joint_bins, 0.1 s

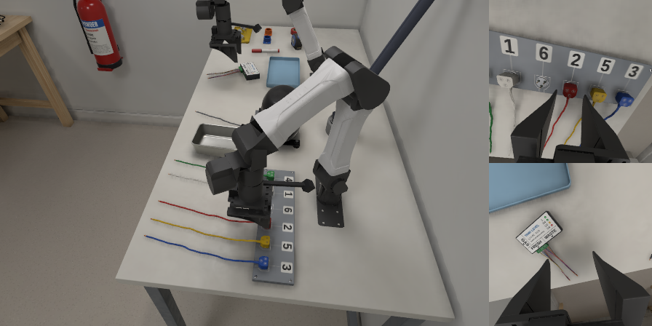R joints 0 29 69 85 88 3, 401 -292 119, -6 3 -100, 6 100 2, 75. L joints -30 -3 124 59 90 -30, 230 423 51, 0 1 -100, 1 100 1, 46. Camera 230 866 700, 9 -69 -72, -99 -12 -1

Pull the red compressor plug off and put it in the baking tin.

128 128 128 128 128 128 255 128 130 132 123 128 128 156
